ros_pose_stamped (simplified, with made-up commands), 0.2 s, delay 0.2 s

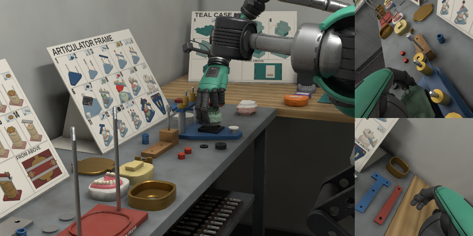R 521 -430 174, 0 -2 -100, 100 -1 0, 68, tips 15 5 124, 24 88 126, 7 89 126, -10 40 65, -21 39 59. L 475 -84 57, -2 -8 -100, 0 -100 8, 60, tips 14 -8 124, 24 -84 125, 6 -81 125, -10 -43 56, -22 -42 51. Base. Camera -33 1378 479, 37 -89 -27, -93 -38 -1
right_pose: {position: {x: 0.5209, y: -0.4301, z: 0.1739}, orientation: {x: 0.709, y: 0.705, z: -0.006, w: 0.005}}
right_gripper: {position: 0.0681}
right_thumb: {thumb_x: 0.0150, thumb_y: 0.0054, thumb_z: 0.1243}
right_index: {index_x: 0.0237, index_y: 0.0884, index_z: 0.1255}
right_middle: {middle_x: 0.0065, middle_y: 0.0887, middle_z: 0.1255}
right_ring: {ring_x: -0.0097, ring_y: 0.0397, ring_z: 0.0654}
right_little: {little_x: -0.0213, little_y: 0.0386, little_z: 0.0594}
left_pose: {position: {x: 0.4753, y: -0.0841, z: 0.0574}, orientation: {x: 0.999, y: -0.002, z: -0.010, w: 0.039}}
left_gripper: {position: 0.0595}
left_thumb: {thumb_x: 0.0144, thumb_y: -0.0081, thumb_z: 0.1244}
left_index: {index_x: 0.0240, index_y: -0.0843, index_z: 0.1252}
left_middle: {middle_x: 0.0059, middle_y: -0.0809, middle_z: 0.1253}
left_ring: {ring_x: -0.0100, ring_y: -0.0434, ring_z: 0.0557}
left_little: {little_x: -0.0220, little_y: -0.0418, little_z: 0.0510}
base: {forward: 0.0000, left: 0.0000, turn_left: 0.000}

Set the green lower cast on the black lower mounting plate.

right_pose: {position: {x: 0.5207, y: -0.4298, z: 0.1741}, orientation: {x: 0.709, y: 0.705, z: -0.006, w: 0.005}}
right_gripper: {position: 0.0684}
right_thumb: {thumb_x: 0.0150, thumb_y: 0.0057, thumb_z: 0.1243}
right_index: {index_x: 0.0237, index_y: 0.0886, index_z: 0.1255}
right_middle: {middle_x: 0.0066, middle_y: 0.0888, middle_z: 0.1256}
right_ring: {ring_x: -0.0097, ring_y: 0.0397, ring_z: 0.0655}
right_little: {little_x: -0.0211, little_y: 0.0387, little_z: 0.0595}
left_pose: {position: {x: 0.4753, y: -0.0839, z: 0.0496}, orientation: {x: 0.999, y: -0.003, z: -0.010, w: 0.039}}
left_gripper: {position: 0.0446}
left_thumb: {thumb_x: 0.0153, thumb_y: -0.0312, thumb_z: 0.1222}
left_index: {index_x: 0.0234, index_y: -0.0733, index_z: 0.1245}
left_middle: {middle_x: 0.0063, middle_y: -0.0689, middle_z: 0.1220}
left_ring: {ring_x: -0.0101, ring_y: -0.0437, ring_z: 0.0554}
left_little: {little_x: -0.0213, little_y: -0.0410, little_z: 0.0509}
